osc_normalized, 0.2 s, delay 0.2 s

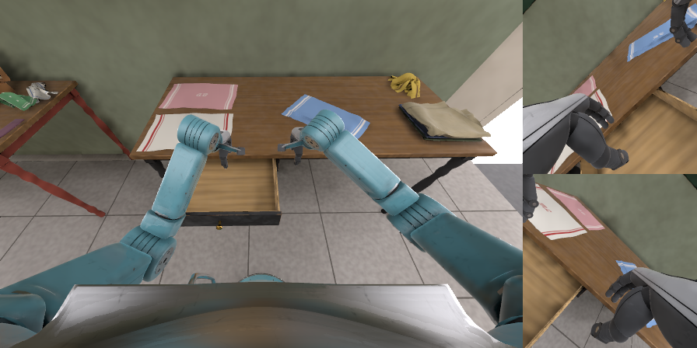R 525 -115 949, 1 0 -100, 100 1 1, 51, tips 15 14 124, 21 80 125, 4 80 125. L 512 120 947, 0 0 -100, -100 0 0, 52, tips 15 -13 125, 21 -80 125, 4 -81 125. Base. Head 0 55. Camera 124 3 1401, 57 0 -82, 0 -100 0

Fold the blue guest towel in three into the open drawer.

[0.000, 0.000, 0.000, 0.000, 0.000, 0.000, -0.07, 0.000, 0.000, 0.000, 0.000, 0.000, 0.000, 0.000, 0.000, 0.000, 0.000, 0.000, 0.000, 0.000, 0.000, 0.000, -0.09, 0.000, 0.000, 0.000, 0.000, 0.000, 0.000, 0.000, 0.000, 0.000, 0.051, -0.276, 0.029, 0.000, 0.000]
